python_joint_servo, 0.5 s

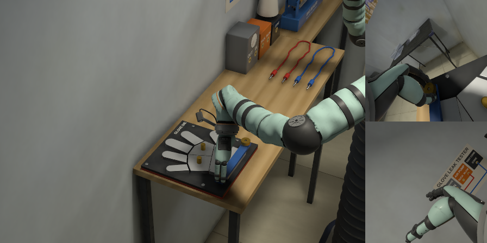R joints 44 15 -14 138 26 -91 148, 479 -72 482, 58 79 17, 81 -59 -5, 81, tips 13 -10 103, 18 89 104, 3 89 105. L joints 44 60 -52 88 105 -142 -158, 439 432 47, 0 1 -100, 42 -91 -1, 21, tips 13 -22 104, 20 -56 105, 5 -55 104. Torso joints 281. Base. Camera -44 1471 1096, 40 -69 -60, -87 -49 -2
right.servo_j([0.768, 0.255, -0.237, 2.410, 0.455, -1.588, 2.590])
right.gripper.move(0.081)
right.move_thumb(0.013, -0.010, 0.103)
right.move_index(0.018, 0.089, 0.104)
right.move_middle(0.003, 0.089, 0.105)
left.servo_j([0.772, 1.052, -0.905, 1.539, 1.831, -2.471, -2.762])
left.gripper.move(0.021)
left.move_thumb(0.013, -0.022, 0.104)
left.move_index(0.020, -0.056, 0.105)
left.move_middle(0.005, -0.055, 0.104)
torso.move(0.281)
base.move(0.000, 0.000, 0.000)

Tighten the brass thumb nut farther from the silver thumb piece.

left.servo_j([0.794, 1.047, -0.925, 1.508, 1.878, -2.482, -2.707])
left.gripper.move(0.025)
left.move_thumb(0.013, -0.019, 0.104)
left.move_index(0.020, -0.058, 0.105)
left.move_middle(0.005, -0.057, 0.105)
